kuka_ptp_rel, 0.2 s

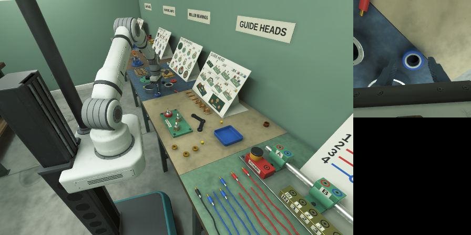R joints -66 52 81 -1 46 97, 321 579 51, 1 0 -100, -51 -86 0, 62. Torso joints 568. Base. Camera 222 -574 637, 15 79 -59, 97 -23 -6

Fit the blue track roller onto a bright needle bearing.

PTP_REL {A1 -0.49, A2 1.01, A3 0.08, A4 -0.02, A5 -1.07, A6 0.52}
